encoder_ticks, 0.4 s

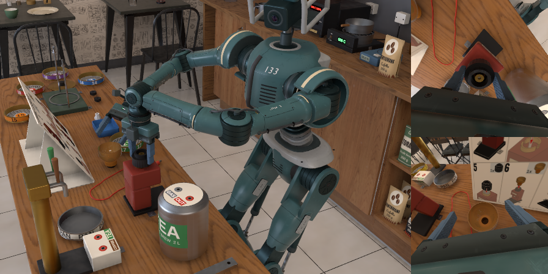R joints 41 66 -53 108 -127 33 21, 557 -272 120, 74 35 -57, 42 -91 -1, 110. L joints 87 5 -80 62 -97 97 -96, 541 -3 179, 0 -1 -100, -45 89 -1, 60. Torso joints 387. Base. Camera 961 1170 934, -42 -77 -49, -88 47 1
2509,2799,1447,3277,604,2429,2290,110,3040,2105,1139,2757,945,3151,951,60,387,0,0,2048

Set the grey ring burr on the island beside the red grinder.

2510,2799,1447,3277,604,2429,2291,110,3033,2104,1152,2759,930,3159,1282,49,387,0,0,2048
